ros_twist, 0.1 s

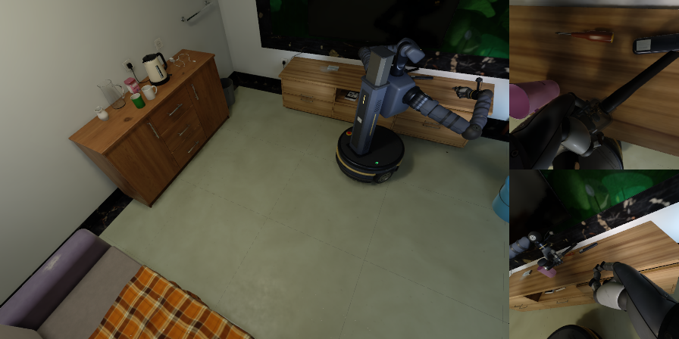R 441 -153 698, -48 72 -49, 87 46 -17, 0, tips 32 78 95, 29 110 121, 5 40 64, -10 37 59, -22 37 55. L 475 324 567, -10 -77 -64, 4 -64 77, 14, tips 16 -28 123, 22 -62 124, 5 -53 124, -13 -58 121, -27 -71 108. Base. Camera -1238 -1185 1961, 11 63 -77, 93 -34 -15

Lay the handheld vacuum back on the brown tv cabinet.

right_twist: {linear: {x: 0.000, y: 0.000, z: 0.000}, angular: {x: 0.00, y: 0.00, z: 0.00}}
right_gripper: {position: 0.000}
right_thumb: {thumb_x: 0.000, thumb_y: 0.000, thumb_z: 0.000}
right_index: {index_x: 0.000, index_y: 0.000, index_z: 0.000}
right_middle: {middle_x: 0.000, middle_y: 0.000, middle_z: 0.000}
right_ring: {ring_x: 0.000, ring_y: 0.000, ring_z: 0.000}
right_little: {little_x: 0.000, little_y: 0.000, little_z: 0.000}
left_twist: {linear: {x: 0.000, y: 0.000, z: 0.000}, angular: {x: 0.00, y: 0.00, z: 0.00}}
left_gripper: {position: 0.000}
left_thumb: {thumb_x: 0.000, thumb_y: 0.000, thumb_z: 0.000}
left_index: {index_x: 0.000, index_y: 0.000, index_z: 0.000}
left_middle: {middle_x: 0.000, middle_y: 0.000, middle_z: 0.000}
left_ring: {ring_x: 0.000, ring_y: 0.000, ring_z: 0.000}
left_little: {little_x: 0.000, little_y: 0.000, little_z: 0.000}
cmd_vel: {linear: {x: 0.000, y: 0.000}, angular: {z: 0.00}}
